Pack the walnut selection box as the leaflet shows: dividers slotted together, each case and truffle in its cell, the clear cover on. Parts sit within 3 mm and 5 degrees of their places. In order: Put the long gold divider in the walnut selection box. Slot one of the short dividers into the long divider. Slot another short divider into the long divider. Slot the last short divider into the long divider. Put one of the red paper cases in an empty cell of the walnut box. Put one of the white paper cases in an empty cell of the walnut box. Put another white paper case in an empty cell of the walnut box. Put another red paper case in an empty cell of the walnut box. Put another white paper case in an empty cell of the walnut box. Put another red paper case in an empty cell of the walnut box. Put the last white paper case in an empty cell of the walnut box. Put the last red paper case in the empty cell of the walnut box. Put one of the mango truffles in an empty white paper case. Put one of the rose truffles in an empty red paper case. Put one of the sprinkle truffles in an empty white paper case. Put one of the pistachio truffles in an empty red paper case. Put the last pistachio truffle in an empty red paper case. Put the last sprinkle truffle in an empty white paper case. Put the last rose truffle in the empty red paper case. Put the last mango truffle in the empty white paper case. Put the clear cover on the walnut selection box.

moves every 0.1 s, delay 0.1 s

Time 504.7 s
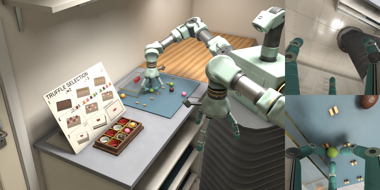C530 R511728661501600500511500401037t500474633i523514632m477513633e572636677 L556658459500600500459500591142t500582647i571459647m429459647e606616412

hold
R501500499500500501500
Rt500505500i496497500m505498500
hold
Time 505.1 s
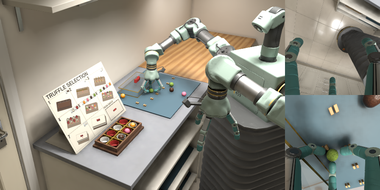C530 R511730661500600500511500401037t500474633i523514632m477513633e571637676 L556658459500600500459500591142t500582647i571459647m429459647e606616412

Rt500505500i496497500m505497500
Rt500503500i496498500m504497500
Rt500503500i496498500m504497500
Rt500503500i496498500m505497500
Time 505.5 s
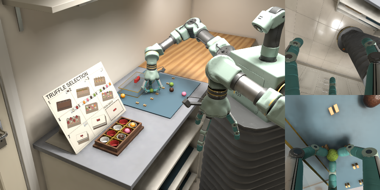C530 R510730661500600500511500401025t500480633i518510633m483510633e571637676 L556658459500600500459500591142t500582647i571459647m429459647e606616412

Rt500499499i499500499m501499499
Rt500501498i497498498m504498497
Rt500503497i494497496m506496495
Rt500505497i493496496m508496495
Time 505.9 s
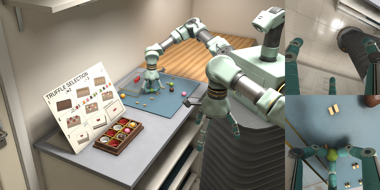C530 R511730661500600500511500401023t500480632i517509632m484509633e571637676 L556658459500600500459500591142t500582647i571459647m429459647e606616412

Rm507496496
Rt500503499i496498498m504498498
hold
hold
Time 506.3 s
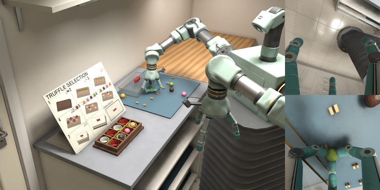C530 R511730661500600500511500401022t500480632i517509632m484509632e571637676 L556658459500600500459500591142t500582647i571459647m429459647e606616412

R501498499
R501498498
hold
hold
hold
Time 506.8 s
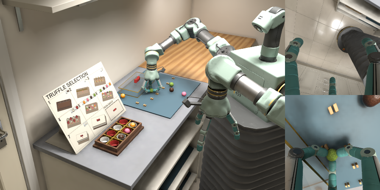C530 R510730660500600500511500401022t500480632i517509632m484509632e571637676 L556658459500600500459500591142t500582647i571459647m429459647e606616412

R502493500
R502487500
R502478500
R501472500
R501466500e509495502
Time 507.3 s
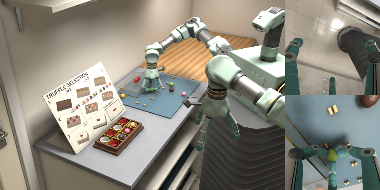C530 R511727660500600500511500401022t500480632i517509632m484509632e572636677 L556658459500600500459500591142t500582647i571459647m429459647e606616412

R501465499
R502474499
R502485499
hold
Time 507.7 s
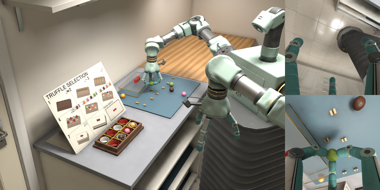C530 R510717660500600500511500401022t500480632i517509632m484509632e575634677 L556658459500600500459500591142t500582647i571459647m429459647e606616412

hold
hold
hold
R497493488500501500500
R492489474500502500500
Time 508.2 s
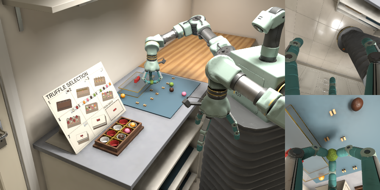C530 R511716660500600500511500401022t500480632i517509632m484509632e575633677 L556658459500600500459500591142t500582647i571459647m429459647e606616413

R486488456500503500500m504497497
R482491444500504500500
R479494437500505500500
R478497434500505500500
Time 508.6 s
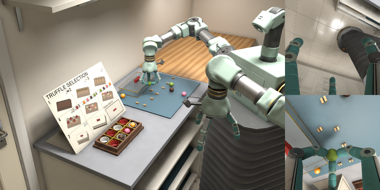C530 R507713649500600500508500400022t500480632i517509632m484509632e570636676 L556658459500600500459500591142t500582647i571459647m429459647e606616413

R478498434500505500500
R478498434500505500500
R479498434500505500500
R479498433500505500500e448531464
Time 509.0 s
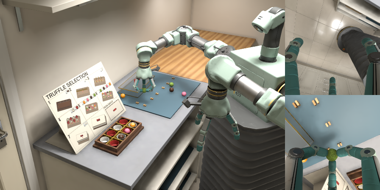C530 R499713627500600500503500400022t500480632i517509632m484509632e555647670 L556658459500600500459500591142t500582647i571459647m429459647e606616413

R479499433500505500500e449528459
R478499433500505501500
R478499433500505501500
R478500434500505501500
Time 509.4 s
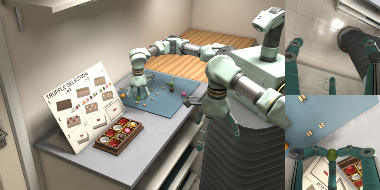C530 R491713605501600500497500400022t500480632i517509632m484509632e538657658 L556657459500600500459500591142t500582647i571459647m429459647e606616413

R478499434500505500500
R479500434500505500500
R479500433500505500500t500503498i496497497m503497498
R479500434500505501500
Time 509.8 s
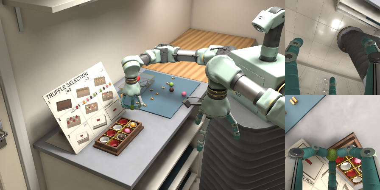C530 R484713584501600500491500400022t500480632i517509632m484509632e524662640 L556658459500600500459500591142t500582647i571459647m429459647e606616412

R478500434500505501500
R479501434500505501500e474501434
R478502434500505501500e477496432
R479502434500505501500t500504498m504497498e481493431
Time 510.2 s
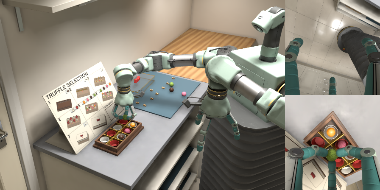C530 R476714562501600500485501401022t500480632i516509632m484508632e514664620 L556658459500600500459500591142t500582647i571459647m429459647e606616412

R479505436500505501500i495496497m505497497e485491430
R481510441499505501500t500505497m506496496
R485518455499504501500m506496497
R491524471
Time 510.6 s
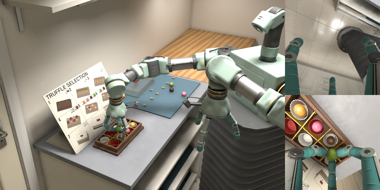C530 R469716540500600501479501402022t500480632i517508632m484508632e509662598 L556658459500600500459500591142t500582647i571459647m429459647e606616412

R496526487
R499523496i495497497m504497497
R501515500500501500500t500503498i497498498m503498498
hold
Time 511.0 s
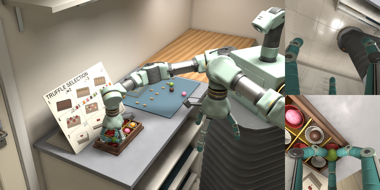C530 R466724532500600500477500403022t500480632i517508632m484508632e509666589 L556658459500600500459500591142t500582647i571459647m429459647e606616412

hold
hold
hold
hold
hold
